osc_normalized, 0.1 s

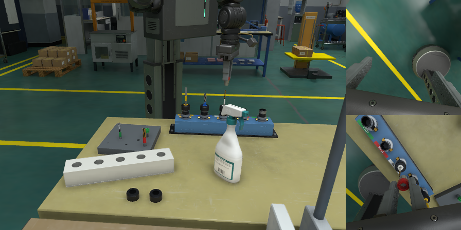R 526 -170 237, -1 0 -100, 43 -90 0, 20. L 375 510 441, 0 0 -100, 0 -100 0, 110. Base. Camera 1182 -933 503, -73 56 -39, 61 79 0

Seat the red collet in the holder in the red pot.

[0.060, 0.086, -0.078, 0.000, 0.000, 0.000, 0.79, 0.000, 0.000, 0.000, 0.000, 0.000, 0.000, -1.00, 0.000, 0.000, 0.000]
